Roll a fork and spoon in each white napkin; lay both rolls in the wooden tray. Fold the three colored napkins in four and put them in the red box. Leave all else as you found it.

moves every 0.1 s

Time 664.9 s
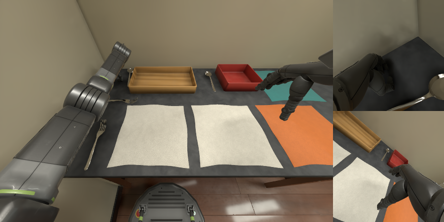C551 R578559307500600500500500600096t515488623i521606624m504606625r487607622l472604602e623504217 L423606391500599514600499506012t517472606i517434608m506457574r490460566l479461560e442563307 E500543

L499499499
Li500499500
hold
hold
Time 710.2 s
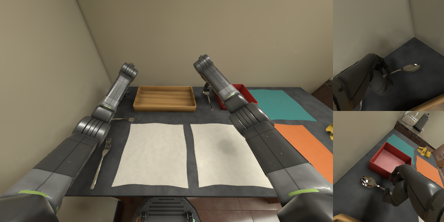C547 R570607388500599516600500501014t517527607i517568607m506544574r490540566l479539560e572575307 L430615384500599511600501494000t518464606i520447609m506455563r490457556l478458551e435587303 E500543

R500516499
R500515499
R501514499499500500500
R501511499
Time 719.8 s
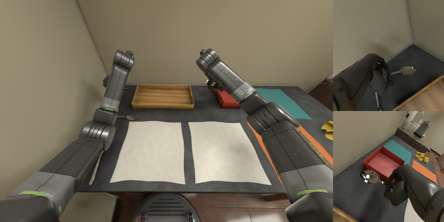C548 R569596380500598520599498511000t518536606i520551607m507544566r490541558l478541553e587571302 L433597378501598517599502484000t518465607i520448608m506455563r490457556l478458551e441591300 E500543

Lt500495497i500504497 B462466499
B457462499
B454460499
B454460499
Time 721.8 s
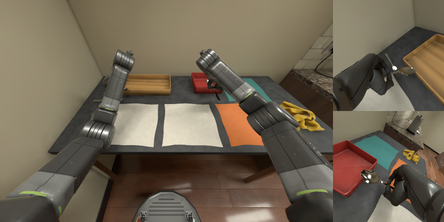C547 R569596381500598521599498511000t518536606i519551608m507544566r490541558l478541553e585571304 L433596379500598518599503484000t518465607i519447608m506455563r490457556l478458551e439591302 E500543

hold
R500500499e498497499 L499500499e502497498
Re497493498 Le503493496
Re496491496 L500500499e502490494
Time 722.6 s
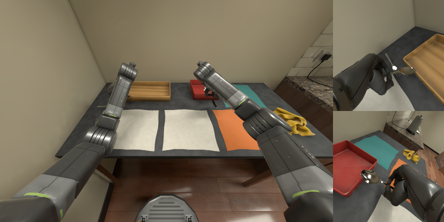C545 R569607385500598521599498511000t518536606i519551608m507544566r490541558l478541553e584577306 L433607384500598518599503484000t518465606i519447608m506455563r490457556l478458551e440596302 E500543

Re495485495 Le502483492
Re495485495 Le502483492
Re495485495 Le502482493
Re495486496 L500499499e502483494
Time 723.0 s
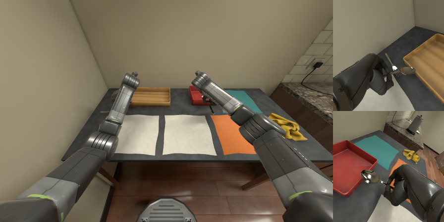C544 R569617388500598521599498511000t518536606i519551608m507544566r490541558l478541553e582581306 L433617386500598518599503484000t518465606i519447608m506455563r490457556l478458551e441599301 E500543

Re495487497 L500498499e501484495
Re496488497 Le501486496
R500497499e496489498 Le501488496
Re496492498 L499498498e501490497
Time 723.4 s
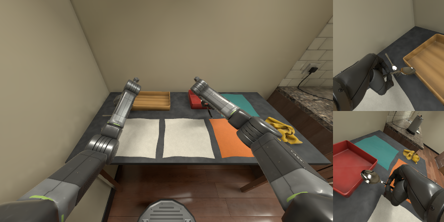C544 R569624389500598521599498511000t518536606i519551608m507544566r490541558l478541553e581583306 L433624387500598518599503484000t518465606i519447608m506455563r490457556l478458551e441601300 E500543

Le501492498
hold
Lt499495497
hold
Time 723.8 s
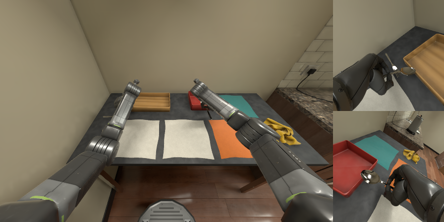C543 R569626389500598521599498511000t518536606i519551608m507544566r490541558l478541553e581584306 L433626387500598518599503484000t518465606i519447608m506455563r490457556l478458551e441601300 E500543

hold
E500502
E500513
E500531
E500542
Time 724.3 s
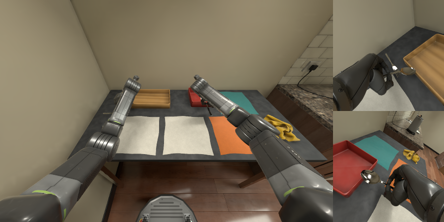C546 R569625389500598521599498511000t518536606i519551608m507544566r490541558l478541553e581583306 L433625388500598518599503484000t518465606i519447608m506455563r490457556l478458551e441600300 E500546

E500535
hold
hold
hold
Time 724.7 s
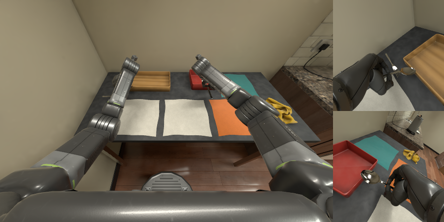C553 R569622391500598521599498510000t518536606i519551608m507544566r490541558l478541553e581580308 L433622390500598518599503484000t518465606i519447608m506455563r490457556l478458551e441598302 E500552

hold
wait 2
R497498496500497500500 L501499497500503500500
R495498494499493500500 L503499494500506500500
R493499492499491499500 L504499492500508500500
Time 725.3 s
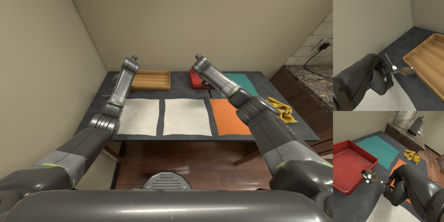C553 R568622390499598521599498513000t518536606i519551608m507544566r490541558l478541553e582581307 L433622389500598518598503481000t518465606i519447608m506455563r490457556l478458551e440599301 E500553

R493499492499491499500 L504498492500509499500
R493500492499490499500 L504499493499509499500
R493500492499489500500 L504499493499509499500
R492500492499489500500 L504500492499510499500
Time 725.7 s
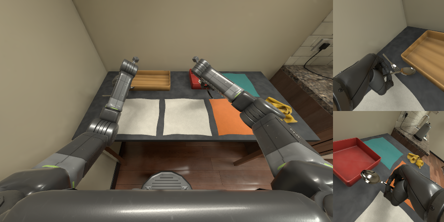C553 R565622387498598519596497528000t518536606i519551608m507544566r490541558l478541553e586582305 L435622386504599516595502468000t518465606i519447608m506455563r490457556l478458551e438603298 E500553

R491500492499489500500 L505499492500510499500
R491500491499488499500 L505500491500511499500
R490501491499488499500 L506499491500512499500
R489502491498487499500 L506500491499512499500
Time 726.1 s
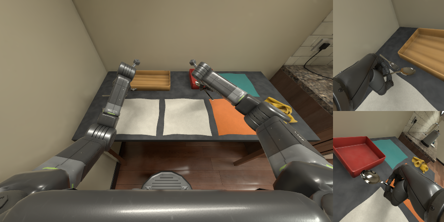C553 R562623384496599517590497543000t518536606i519551608m507544566r490541558l478541553e590584303 L438623383507599515589501454000t518465606i519447608m506455563r490457556l478458551e435607294 E500553

R489503491498486499500e509499496 L506500491499512499500
R488503490498485499500 L506501491499513499500e485505492
R488503490499485499500 L507501491500514499500e484504491
R487503490498485499500 L506501490499515499500e486505491
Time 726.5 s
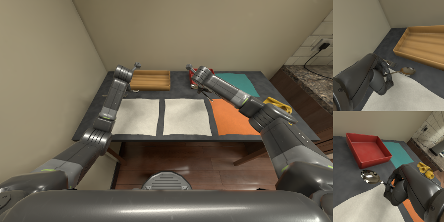C553 R557625381494599513580497560000t518536606i519551608m507544566r490541558l478541553e594584301 L440623380510599513580499439000t518465606i519447608m506455563r490457556l478458551e430609291 E500553

R486503490498484500500 L507502490499515499500e490506491
R486504490498484500500 L507502490499515499500t498496498i501505497
R486504491499484500500 L508502491500515499500
R486505491499483500500 L508501491501515498500
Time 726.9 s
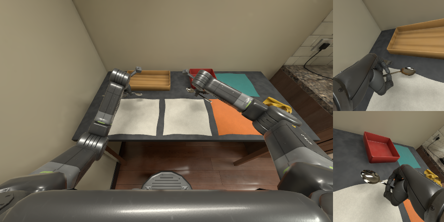C553 R552627378493599510568498574000t518536606i519551608m507544566r490541558l478541553e597585299 L443624377513599509567498426000t517465606i519447608m506455563r490457556l478458551e427611287 E500553

R486506491500483500500 L508502491501515498500
R486507491500484501500 L507503491501514498500
R486507491500485501500 L507504492501514498500
R486508492500485501500 L507504492501514498500
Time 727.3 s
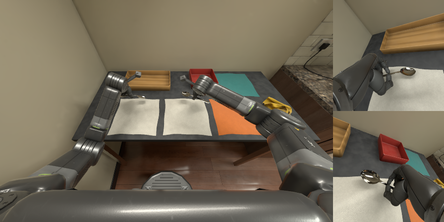C553 R547630375491599507549499587000t518536606i519551608m507544566r490541558l478541553e599586297 L446626374517598507551497414000t517465606i519447608m506455563r490457556l478458551e423614283 E500553

R486509493500485501500 L506504492501513498500
R487509493500486501500 L507504493501513498500
R487509493500487501500 L507504493501512498500
R488509493500488501500e503500498 L506505494501512498500
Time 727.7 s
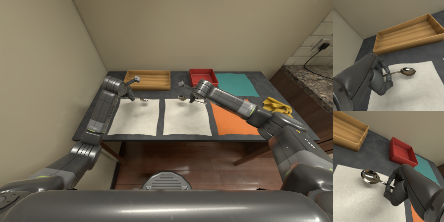C553 R541634372488599505530499595000t518536606i519551608m507544566r490541558l478541553e601588295 L450628371521598505533497406000t517465606i519447608m506455563r490457556l478458551e421615279 E500553

R489509494500488501500 L505505494501511498500
R490508495500489501500 L505504494501510498500
R489509495500489501500 L506504494501510498500
R490509495500490501500 L506504495501509498500
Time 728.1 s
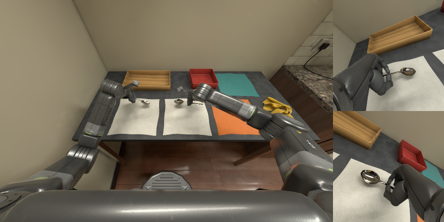C553 R536638370487599502514500599000t518536606i519551608m507544566r490541558l478541553e602588294 L452630369524597503519498402000t517465606i519447608m506455563r490457556l478458551e418616277 E500553

R490507495500490501500 L505504496501509499500
R490507496500491501500 L504504496501509499500
R491507496500492500500 L504503496500508499500
R494504497500494500500 L503502497500505499500
